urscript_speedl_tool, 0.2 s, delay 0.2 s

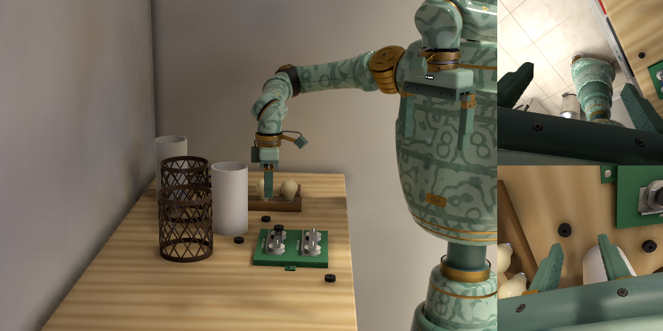R 51 596 1833, 0 100 0, 0 0 -100, 44. L 325 313 1268, 0 100 0, -64 0 77, 110. Base. Camera 1593, 0 28 96, 100 0 0

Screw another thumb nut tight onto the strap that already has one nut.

speedl(in_tool([-0.005, -0.017, 0.091, 0.01, 0.00, 0.13]), a=5) # right
rq_move(152) # right
speedl(in_tool([0.000, 0.000, 0.000, 0.00, 0.00, 0.00]), a=5) # left
rq_move(0) # left
set_base([0.000, 0.000, 0.00])
